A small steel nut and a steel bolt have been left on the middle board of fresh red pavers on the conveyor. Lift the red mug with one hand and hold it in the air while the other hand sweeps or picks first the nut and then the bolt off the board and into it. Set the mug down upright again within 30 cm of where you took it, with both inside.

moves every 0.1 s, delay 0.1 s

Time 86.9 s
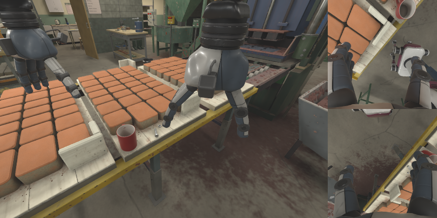C535 R521545301500600500406500533126t500425645i523574647m500574647r477574647e578475247 L424542334500600500594500466126t500576645i523426647m500426647r477426647e473470273

hold
Li500498499r500498499
Li500490495r500490495
Li500486493r500486493
Li500480489r500480489
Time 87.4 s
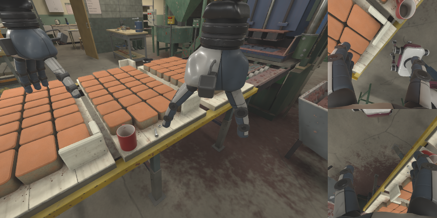C535 R521545301500600500406500533126t500425645i523574647m500574647r477574647e578475247 L424542334500600500594500466126t500576645i523421644m500426647r477421644e473470273

Li500485491r500485491
Li500487491r500487491
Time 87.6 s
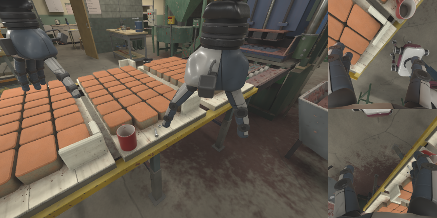C535 R521545301500600500406500533126t500425645i523574647m500574647r477574647e578475247 L424542334500600500594500466126t500576645i523409638m500426647r477409638e473470273

Li500490492r500490492
hold
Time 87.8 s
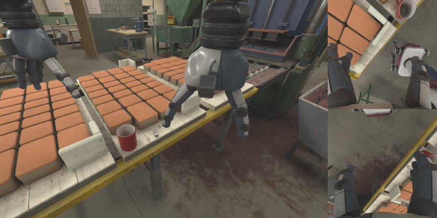C535 R521545301500600500406500533126t500425645i523574647m500574647r477574647e578475247 L424542334500600500594500466126t500576645i523403634m500426647r477403634e473470273

hold
Re503503503
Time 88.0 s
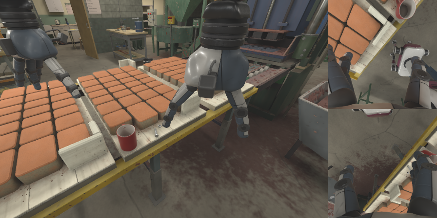C535 R521545301500600500406500533126t500425645i523574647m500574647r477574647e578475247 L424542334500600500594500466126t500576645i523398630m500426647r477398630e473470273

Re508508507
Rt500501500i500499500m500499500r500499500e510512511 Lt500498500m500502500
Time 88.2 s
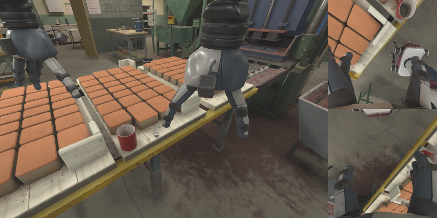C535 R521545301500600500406500533126t500425645i523574647m500574647r477574647e580477249 L424542334500600500594500466126t500576645i523397629m500426647r477397629e473470273

R499503502501499501500t500510500i500490500m500490500r500490500 L503502502500502500500t500490500m500510500
R499506504503497503500t500512500i500488500m500488500r500488500e510508505 L507505505500505501500t500488500m500512500
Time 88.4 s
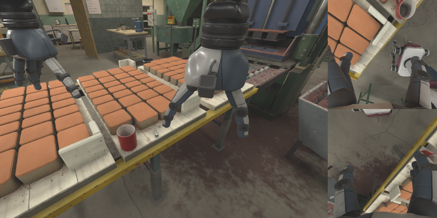C535 R521545301500600500406500533126t500425645i523573647m500573647r477573647e582479250 L424542334500600500594500466126t500574645i523397629m500427647r477397629e473470273

R497513508506494506500t500509500i500495500m500495500r500495500e514510504 L514510510500509501500t500489500m500511500e502502502
R497520512508491508500t500508502i500498501m500498501r500498501 L522516516500514502500t500492499m500511499e503503504
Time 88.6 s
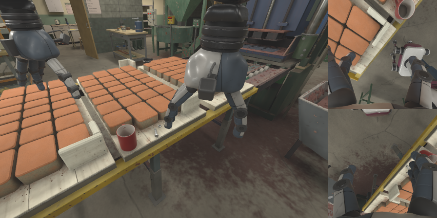C535 R521547303497600503405497531112t500434646i523563647m500563647r477563647e585481251 L426543335499600500592501461112t500566646i523397629m500436647r477397629e474470273

R495525515510490509500t500499499i500498499m500498499r500498499 L527520521499517502500t500493500m500511500e501503505
R493526516512489509500t500500499e515510502 L529521522500518502500t500494500m500511500
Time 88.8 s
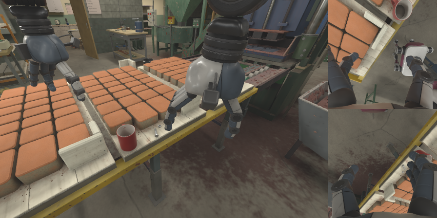C535 R520551306491599508403489523110t500436646i523564647m500564647r477564647e588484252 L431547339498600500587502451101t500562645i523397629m500443647r477397629e474471274

R490526516513489509500t500500498e511509503 L530521522500519502500t500493499m500512499
R488525516513489508500t500510501i500496501m500496501r500496501e509511506 L530521522500519502500t500493500m500512496
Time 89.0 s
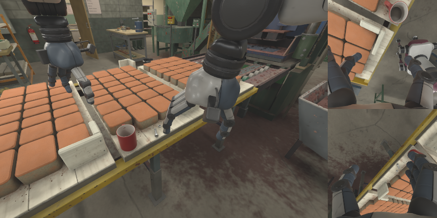C535 R518557309483597516403481514107t500436645i523561647m500561647r477561647e590485253 L437551344496600500580503440092t500558646i523397629m500449647r477397629e476473276

R487526516514489507500t500501500i500501500m500501500r500501500e507512508 L530522522500519502500t500492499m500512491
R485527517514489507500i500501500m500501500r500501500e503511509 L530523522500519502500t500492500m500514485e499506511
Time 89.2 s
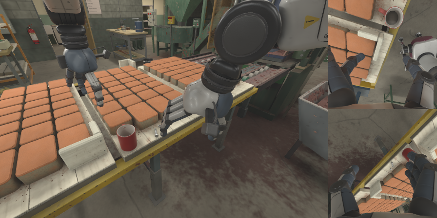C535 R515562313477594523403475505103t500439646i523560647m500560647r477560647e592488255 L443556348494600500571504430080t500555645i523397629m500457644r477397629e477475279

R483526517515490506500t500497499e497508509 L530521522500519502500t500491499m500512488e496505512
R481526516516491505500 L529520522500519502500t500491495m500510492
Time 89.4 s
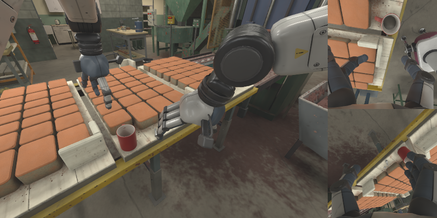C535 R511568316470590531405470494104t500439646i523561647m500561647r477561647e591490257 L450560353493600501560505420066t500550645i523397629m500466635r477397629e476476282

R480525515516491504500 L529521522500519502500t500490492m500510498
R479526514515490503500e497522520 L529522521500519502500t500491489m500506499e503509509
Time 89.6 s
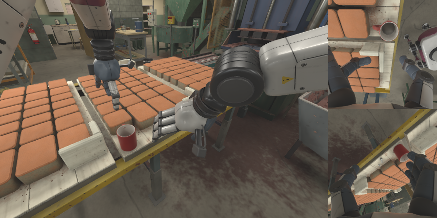C535 R507573320465585539406469485106t500438645i523561647m500561647r477561647e588491260 L456565358491600501549506413055t500545643i523397629m500472631r477397629e478479285

R478523510513491502500e523565533 L525519518500516501500t500488487m500505500e507514513
R483518511512494502500e532585533 L521515516500513501500t500489491e507514512
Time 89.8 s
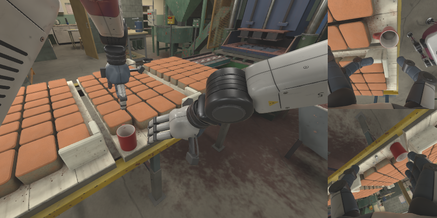C535 R503579323461581544408469474106t500437645i523561647m500561647r477561647e592502266 L462569362490599503536506407044t500538637i523397629m500476631r477397629e479482288

R489514513512497502500e520569522 L520513514500511501500t500491495m500502500
R486513512512496502500e506552515 L518512513500512501500t500493498
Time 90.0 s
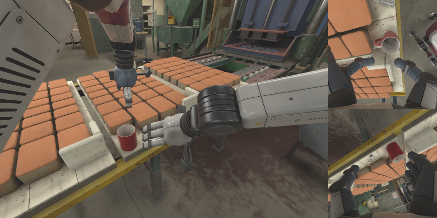C535 R499581324458576549410470469106t500437645i523561647m500561647r477561647e596517271 L466572365489599503528506404036t500531630i523397629m500478631r477397629e480484290

R479517511514494501500e498553514 L520515515500515501500t500494500
R476524514516494501500e493561515 L527521520500518502500t500495500e498516518
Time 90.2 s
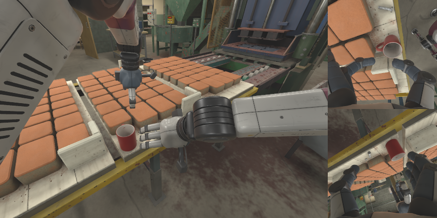C535 R496584327455572554411472463106t500437645i523561647m500561647r477561647e596528274 L470574368488599504519506402032t500527629i523397629m500478631r477397629e481488293

R473526516517494501500e488566513 L530524523500518502500e499519519
R470524514518494500500e485568508 L530522523500519502500t500498500
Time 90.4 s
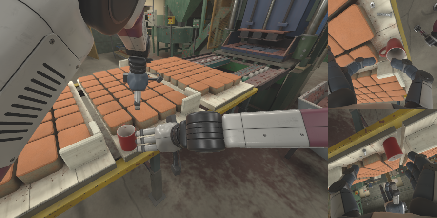C535 R491589330452565559413476456106t500437645i523561647m500561647r477561647e593541277 L476579372487599505505506400029t500525629i523397629m500478631r477397629e480492297

R470521513519494500500e481568503 L530520521500519502500
R470522513519494500500e479567498 L530521521500519502500
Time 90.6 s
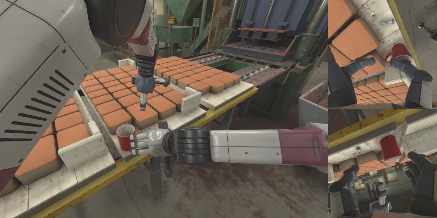C535 R484594333450557565415483450106t500437645i523561647m500561647r477561647e590555278 L482584377487599507492506401028t500524629i523397629m500478631r477397629e482497301

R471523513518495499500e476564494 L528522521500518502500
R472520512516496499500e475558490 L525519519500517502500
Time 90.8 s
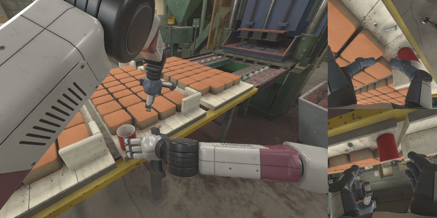C535 R478598337447549570417489445106t500437645i523561647m500561647r477561647e585567277 L488588381486599508478505403028t500524629i523397629m500478631r477397629e483504304

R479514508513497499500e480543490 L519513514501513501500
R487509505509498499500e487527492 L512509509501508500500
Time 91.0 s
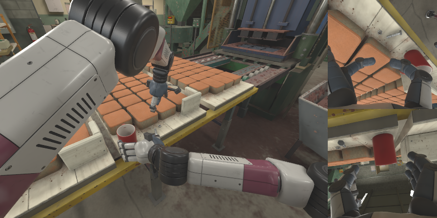C535 R472602339446542573419496442106t500437645i523561647m500561647r477561647e580577275 L493592385485598510467504406028t500524629i523397629m500478631r477397629e484509307

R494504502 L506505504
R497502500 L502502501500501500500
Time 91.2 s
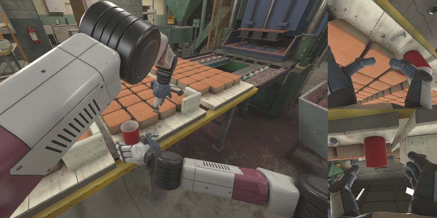C535 R471603340445538575419500441106t500437645i523561647m500561647r477561647e579580274 L495593387486598511463505407028t500524629i523397629m500478631r477397629e484511308

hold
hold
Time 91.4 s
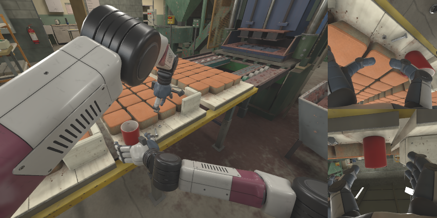C535 R470603340445538575419500441106t500437645i523561647m500561647r477561647e578580274 L496594387486598511462505408028t500524629i523397629m500478631r477397629e484511308

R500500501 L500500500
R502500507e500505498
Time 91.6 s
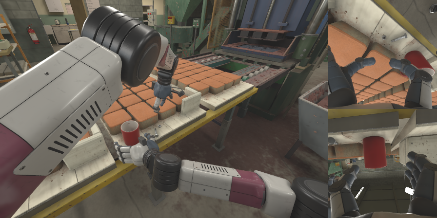C535 R470604340445538575419500441106t500437645i523561647m500561647r477561647e578580274 L495594387486598511462505408028t500524629i523397629m500478631r477397629e484511308

R505501514e499508496
R507502517
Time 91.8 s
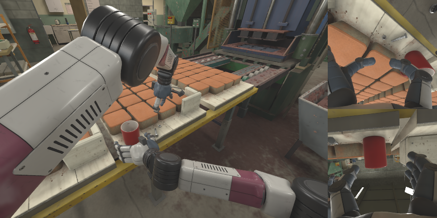C535 R471604342445538574420500441106t500437645i523561647m500561647r477561647e578582273 L496594387486598511462505408028t500524629i523397629m500478631r477397629e484511308

R506501516
R504500510
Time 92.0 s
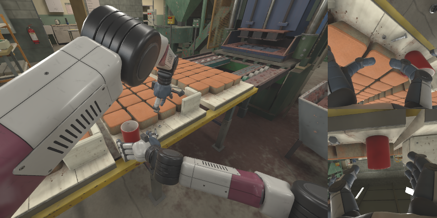C535 R472604345445538575420500441106t500437645i523561647m500561647r477561647e578581273 L496594387486598511462505408028t500524629i523397629m500478631r477397629e484511308

R501500504
hold
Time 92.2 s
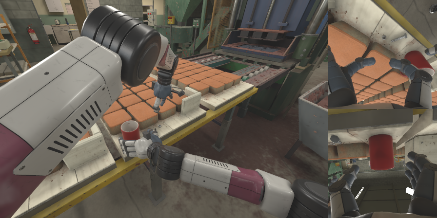C535 R473604347445538574420500441106t500437645i523561647m500561647r477561647e578581273 L496594387486598511462505408028t500524629i523397629m500478631r477397629e484511308

hold
hold
R497501504t500505500i500495500m500495500r500495500 L500500500500503500500
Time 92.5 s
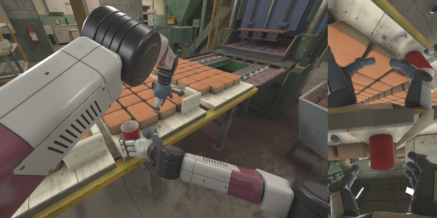C535 R473604347445538575420500441106t500437645i523561647m500561647r477561647e578581273 L496594387486598511462505408028t500524629i523397629m500478631r477397629e484511308

R493504509 L500500500500508500500
R489507515i500495500m500495500r500495500 L500500500500513500500
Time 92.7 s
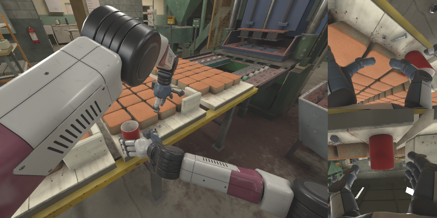C535 R472604348445538575420500441102t500439645i523559646m500559647r477559647e576581274 L496594387486598511459505409028t500524629i523397629m500478631r477397629e484510308

R486509518500500501500t500507501i500497501m500497501r500497501 L500500500500516500500
R485510520t500501500i500499500m500499500r500499500 L499499500500517500500
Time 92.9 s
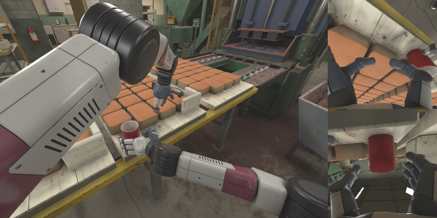C535 R469606352445538575419500441097t500442645i523557646m500557646r477557646e572581275 L496594387487598513450505413028t500524629i523397629m500478631r477397629e483509307

R485510520t500503501i500497500m500497500r500497500 L500499500500517500500
R488508516t500512501i500491500m500491500r500491500 L499500500500518500500
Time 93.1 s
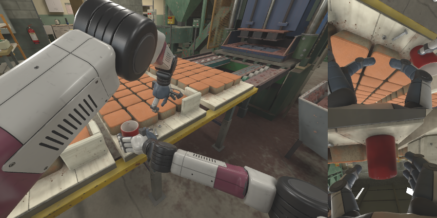C535 R466608356445537575419499441094t500444645i523556647m500556647r477556647e567582276 L495594387489598514440505420028t500524629i523397629m500478631r477397629e482507307

R492506511t500503500i500495500m500495500r500495500 L500500500500518500500
R496503506i500495500m500495500r500495500 L500500500500517500500
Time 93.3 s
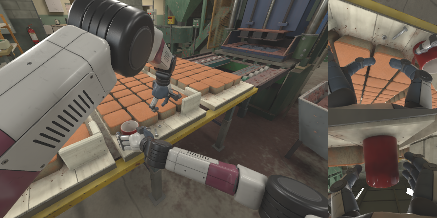C535 R464610359445537575420499441085t500448646i523551647m500551647r477551647e564581276 L495594387491598516430505429028t500524629i523397629m500478631r477397629e480505307

Rt500499499i500495500m500495500r500495500 L500500500500517500500
L499500500500518500500
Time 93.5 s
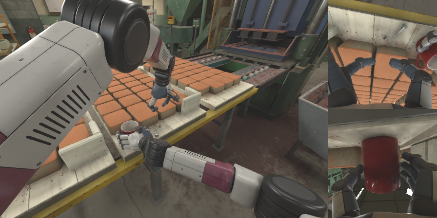C535 R463610360445537575419499441084t500448646i523549647m500549647r477549647e563581276 L496594387493598517422505438028t500524629i523397629m500478631r477397629e479504307

Rt500503499i500495500m500495500r500495500 L499500500500518500500
Rt500504500i500495500m500495500r500495500 L500500500499517500500
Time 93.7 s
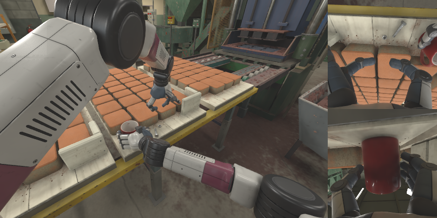C535 R463610360445537575419499441080t500448645i523546647m500546647r477546647e563581276 L496594387495598518414505449028t500524629i523397629m500478631r477397629e477503308

Rt500505500i500495500m500495500r500495500 L500500500499516500500
Ri500495500m500501500r500495500 L500500500500514500500
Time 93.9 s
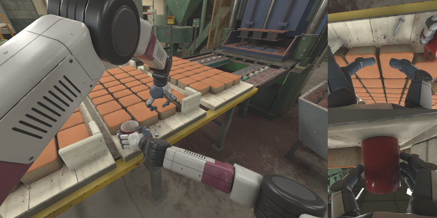C535 R463610360445537575419499441077t500450645i523544647m500545647r477544647e564581276 L495594387496598518410504457028t500524629i523397629m500478631r477397629e476503308

Rt500499500i500495500m500501500r500495500 L499500500500510500500
Rt500505500i500498500m500497500r500498500 L500500500500505500500
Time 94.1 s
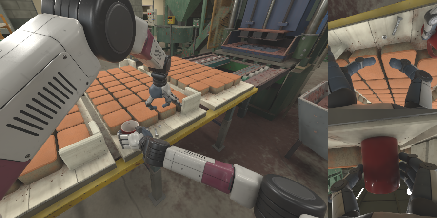C535 R463610360445537575419499441076t500451645i523542647m500544647r477542647e564581276 L496594387499598518405504469028t500524629i523397629m500478631r477397629e473502309

Rt500518498i500492499m500490499r500492499 L500500500
Rt500531495i500487498m500484498r500487498
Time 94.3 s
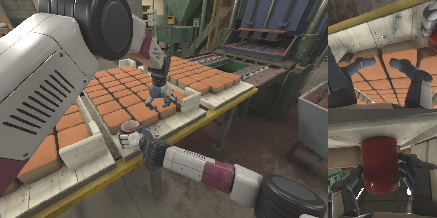C535 R463610360445537575419499441075t500450645i523541647m500543647r477542647e564581276 L496594387499598518404504472028t500524629i523397629m500478631r477397629e473502309

Rt500534494i500484498m500484498r500484498
R499499500t500534494i500482498m500482498r500482498
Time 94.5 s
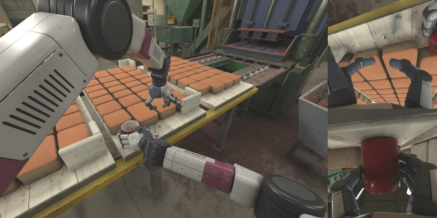C535 R463610360445537575419499441071t500453645i523541647m500542646r477541647e564581276 L496594387499598518404504472028t500524629i523397629m500478631r477397629e473502309

hold
hold
hold
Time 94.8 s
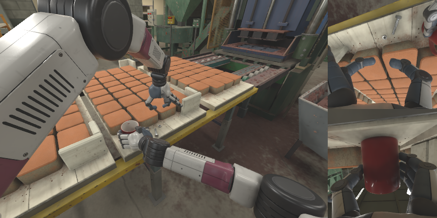C535 R463610360445537575419499441071t500453645i523540647m500542646r477541647e563581276 L496594387499598518404504472028t500524629i523397629m500478631r477397629e473502309

hold
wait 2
R500493499 L500506500
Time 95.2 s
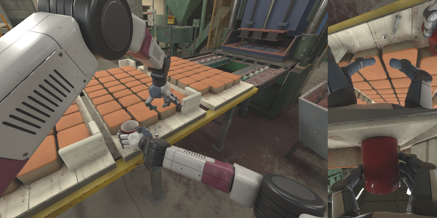C535 R463610360445537575419499441071t500453645i523540647m500542647r477541647e563581276 L496594387499598518404504472028t500524629i523397629m500478631r477397629e473502309

R499487499 L500514500
R498479499 L500527500
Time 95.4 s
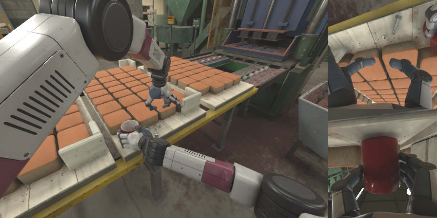C535 R463608360445537575419499441071t500453645i523540647m500542647r477541647e564580277 L496596387499598518404504471028t500524629i523397629m500478631r477397629e473503309

R496473498 L500537500
R488473492 L500542501
